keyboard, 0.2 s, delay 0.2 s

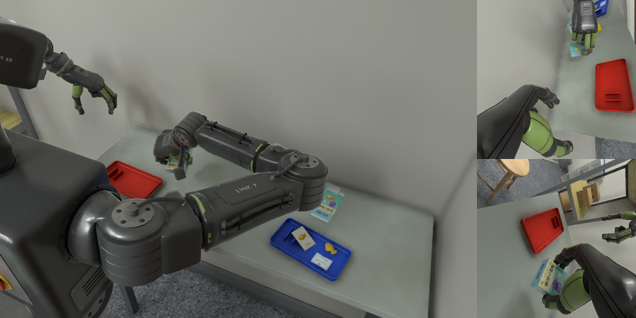R -163 684 795, 20 86 48, -97 9 24, 51, tips 15 14 124, 24 80 126, 6 80 126, -10 43 56, -22 42 51. L -416 608 934, 0 100 1, -99 0 -13, 70, tips 15 -4 125, 24 -89 125, 6 -89 125, -10 -40 66, -22 -39 59. Base. Camera 773, 1 65 76, 100 -1 0

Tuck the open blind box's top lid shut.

R> a7 f4 w17 k5 e7 j4 x15 L> s1
